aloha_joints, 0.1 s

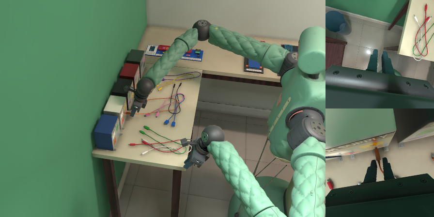R joints 95 28 -104 93 -106 70 -109, 891 -44 45, 35 0 -94, -3 -100 0, 17. L joints 113 84 -102 141 -101 81 -123, 555 377 199, 43 -1 -90, -2 -100 0, 12. Torso joints 564. Base. Camera 519 1299 1366, 11 -72 -68, -99 -16 1
[1.978, 1.463, -1.785, 2.465, -1.770, 1.409, -2.142, 0.11, 1.661, 0.497, -1.820, 1.631, -1.855, 1.217, -1.899, 0.15, 0.564, 0.000, 0.000, 0.000]

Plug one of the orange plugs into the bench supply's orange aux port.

[1.978, 1.462, -1.785, 2.465, -1.770, 1.409, -2.143, 0.11, 1.660, 0.501, -1.822, 1.644, -1.858, 1.219, -1.890, 0.15, 0.564, 0.000, 0.000, 0.000]
